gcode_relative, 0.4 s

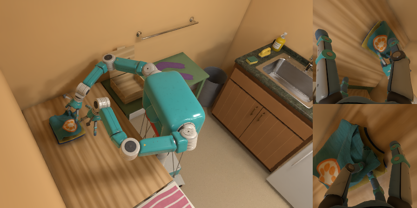R 592 -284 67, 48 15 -86, -84 -21 -50, 6, tips 0 -9 124, 76 0 122, 0 11 125, -76 0 122. L 495 -86 212, 31 -23 -92, 95 11 29, 126, tips 0 73 123, 94 0 110, 0 -73 123, -96 0 108. Base. Camera 586 755 1374, -35 -56 -76, -92 38 14

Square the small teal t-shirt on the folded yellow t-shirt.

T1 G91 G1 X-12.7 Y-3.2 Z-0.6 A0.0 B0.0 C-1.0 S0.0
